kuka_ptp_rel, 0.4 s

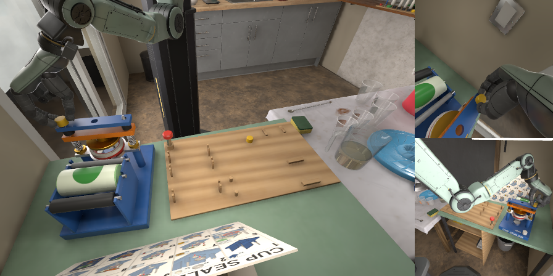R joints 62 22 91 -25 -86 41, 309 -576 1032, 1 0 -100, -30 -95 0, 17, tips 18 37 148, 30 75 149, 8 71 149, -13 51 68. Torso joints 807. Camera 850 -519 1328, -57 44 -69, 62 79 -1

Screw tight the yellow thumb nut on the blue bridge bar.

PTP_REL {A1 -3.88, A2 9.07, A3 -15.24, A4 -10.86, A5 -14.56, A6 33.28}
GRIP(1.9)
SET_thumb({thumb_x 1.6, thumb_y -0.3, thumb_z 0.1})
SET_ring({ring_x 0.0, ring_y 1.0, ring_z -0.9})
